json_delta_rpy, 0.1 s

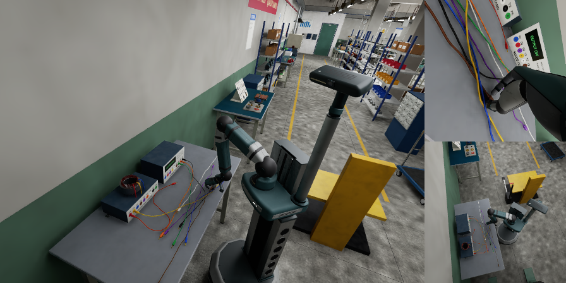R 225 -332 15, -23 -27 -94, 80 -60 -2, 7, tips 15 31 125, 15 62 125, 6 43 75. Base. Camera 698 741 1108, -33 -79 -51, -94 34 8

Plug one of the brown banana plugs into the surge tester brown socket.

{"arm": {"position": {"x": -1.1, "y": -0.2, "z": 0.1}, "rotation": {"roll": 0.0, "pitch": 0.0, "yaw": -0.5}, "grip": 0.08}}
